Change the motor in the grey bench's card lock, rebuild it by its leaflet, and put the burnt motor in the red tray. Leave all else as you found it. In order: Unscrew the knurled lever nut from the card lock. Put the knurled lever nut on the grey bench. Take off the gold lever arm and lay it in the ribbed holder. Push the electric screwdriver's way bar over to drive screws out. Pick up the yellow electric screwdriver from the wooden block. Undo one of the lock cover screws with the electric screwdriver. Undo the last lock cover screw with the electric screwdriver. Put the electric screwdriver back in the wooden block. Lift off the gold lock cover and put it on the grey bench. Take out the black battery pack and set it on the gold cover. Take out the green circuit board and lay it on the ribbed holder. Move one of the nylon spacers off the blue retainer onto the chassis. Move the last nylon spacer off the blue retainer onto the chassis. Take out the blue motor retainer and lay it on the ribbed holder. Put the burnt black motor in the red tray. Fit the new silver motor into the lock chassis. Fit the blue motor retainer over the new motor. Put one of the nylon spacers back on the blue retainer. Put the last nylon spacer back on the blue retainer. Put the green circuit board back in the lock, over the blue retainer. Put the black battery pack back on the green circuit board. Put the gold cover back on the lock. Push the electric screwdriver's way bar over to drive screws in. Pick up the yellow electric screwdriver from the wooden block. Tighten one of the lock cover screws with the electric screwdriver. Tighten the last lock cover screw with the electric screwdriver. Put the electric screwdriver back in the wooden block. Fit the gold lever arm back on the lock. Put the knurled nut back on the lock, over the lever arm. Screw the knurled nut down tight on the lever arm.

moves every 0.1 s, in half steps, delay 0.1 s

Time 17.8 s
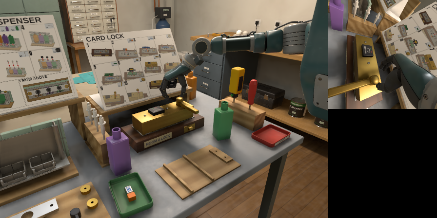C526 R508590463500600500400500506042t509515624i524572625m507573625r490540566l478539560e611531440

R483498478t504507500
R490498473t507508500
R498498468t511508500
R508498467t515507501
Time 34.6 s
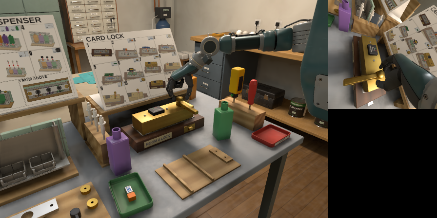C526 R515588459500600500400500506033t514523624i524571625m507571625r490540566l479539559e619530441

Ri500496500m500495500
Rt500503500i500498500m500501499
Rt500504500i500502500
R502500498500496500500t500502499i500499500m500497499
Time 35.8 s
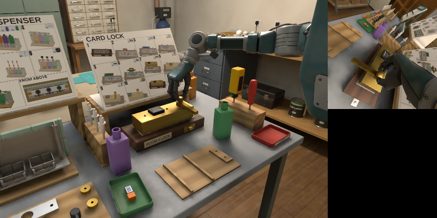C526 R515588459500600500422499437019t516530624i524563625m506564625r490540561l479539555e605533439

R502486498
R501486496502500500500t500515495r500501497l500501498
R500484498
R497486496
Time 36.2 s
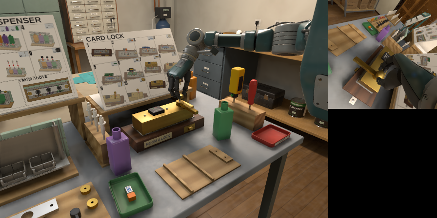C526 R515586459500600500425500433019t515529624i523563625m506564625r490540558l479540552e602532438

R497490496r500501499l500501499
hold
hold
Rm500493498r500502499
R499498496
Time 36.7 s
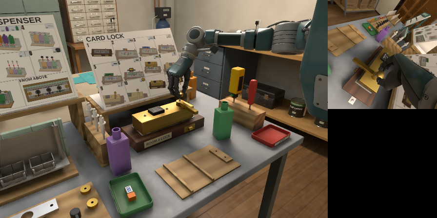C526 R515584459500600500425500433019t515529624i523563625m506564625r490541557l478541551e602531439

R492492483e496492501
R483486466500502500500e498490502
R470494439
R459510419500504500500
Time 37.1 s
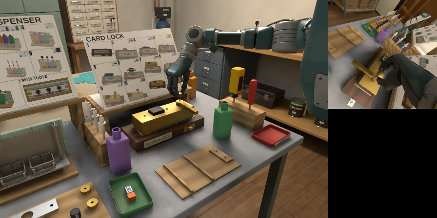C526 R513583456500600500425500434019t515530624i523563625m506565625r490543556l478541551e602530439

R451524406500504500500
R449530404500506500500
R449532406500506500500e472520486
R449534406498506502500e468514486
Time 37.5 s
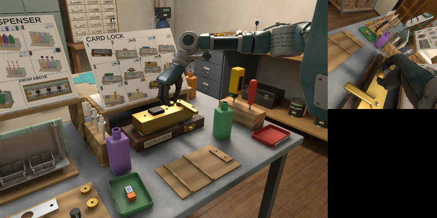C526 R504587439500600500423501436019t515530624i523563625m506565625r490543556l478541551e599533437

R449536406498506502500e463518483
R452538408500506500500
R452544409500506500500
R454550411500506500500
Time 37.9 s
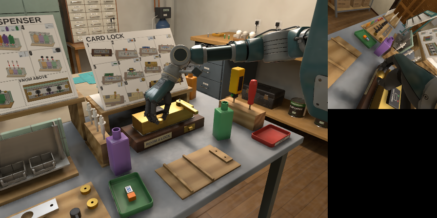C526 R493595420500600500420500439019t515530624i523563625m506565625r490543556l478541551e592537434

R457560417500506502500
R462568426500506502500
R473570447
R484568470500502500500e478528469
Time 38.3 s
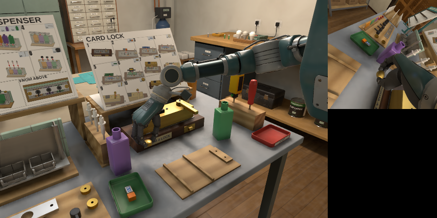C526 R484607404500600500418500443019t515530624i523563625m506565625r490543556l478541551e583544427

R494552487
R499532494
R502514498
hold
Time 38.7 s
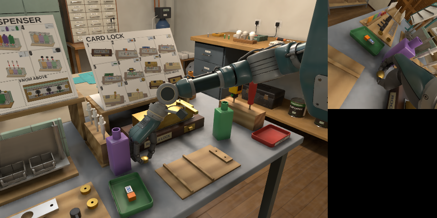C526 R482618399501600499417500444019t515530624i523563625m506565625r490543556l478541551e579549422

hold
R500500498t500514496m500491497
hold
hold
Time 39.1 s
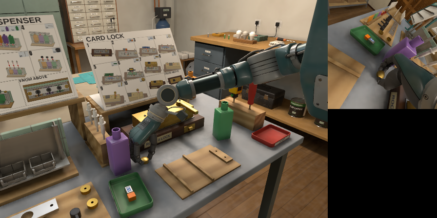C526 R482619400500600500417500444019t515530624i523563625m506565625r490543556l478541551e579549421

R500502498
hold
R500498498
hold
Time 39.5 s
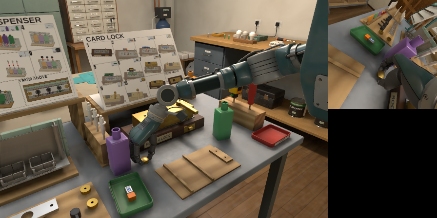C526 R482619400500600500417500444019t515529624i523563625m507564625r490543556l478541551e579549421

hold
R502500498
hold
hold
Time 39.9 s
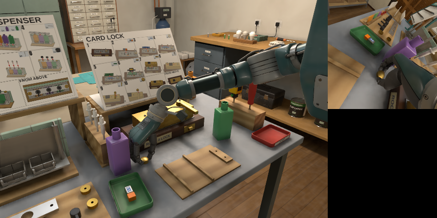C526 R482619400500600500417500444019t515529624i523563625m507564625r490543556l478541551e579549421

Rt500513496i500494498m499493497
Rt500506499i500497500m500497499
Rt500499500i500501500m501500500
Rt500499500m500501500
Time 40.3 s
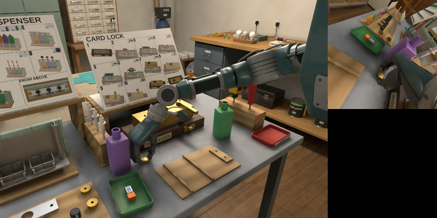C526 R482619400500600500417500444020t515529624i524563625m506565625r490543556l478541551e579549421

Rt500498500i499502500m500502500
Rt500498500i500502500m500502500
Rt500496500i500504500m500504500
Rt500495500i500506500m500506500r500498504l500500503
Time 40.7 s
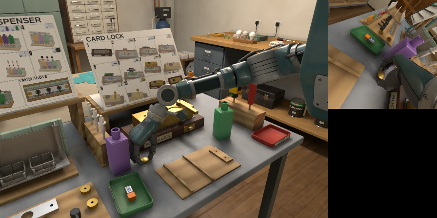C526 R482619400500600500417500444025t514526624i523566625m507567626r490543556l478541551e579549421

Ri500505500r500499504l500499503
Rm500503500r500498507l501498506
hold
Rr500500504l500500503
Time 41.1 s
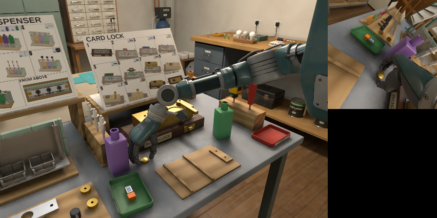C526 R482619400500600500417500444035t514522624i523571625m507572626r490541562l479540556e579549421

Rr500500502l500500502
R500488498r500500502l500500502
R500474498
R500472498
